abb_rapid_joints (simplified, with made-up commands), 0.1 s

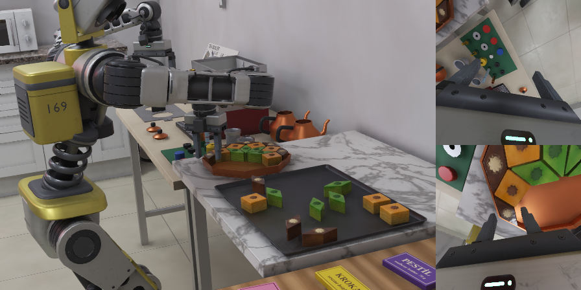R joints 80 12 -94 102 -101 86 56, 358 24 35, 1 0 -100, 56 -83 0, 51. L joints 112 74 -91 122 -74 103 -94, 340 301 221, 0 0 -100, -59 81 0, 110. Torso joints 365. Base. Camera -363 -1350 528, 46 84 -29, 86 -50 -7
T_ROB_R: MoveAbsJ [79.7,11.9,-93.6,101.8,-101.5,86.5,56.5], v10, fine, tool0;
T_ROB_R: g_MoveTo 51.2;
T_ROB_L: MoveAbsJ [112.2,73.7,-91.5,121.9,-74.0,103.2,-93.8], v10, fine, tool0;
T_ROB_L: g_MoveTo 110.0;
Set_torso [365.1];
Set_base [0.0,0.0,0.0];

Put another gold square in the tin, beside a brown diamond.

T_ROB_R: MoveAbsJ [80.4,12.0,-92.9,102.3,-100.6,87.3,56.7], v30, fine, tool0;
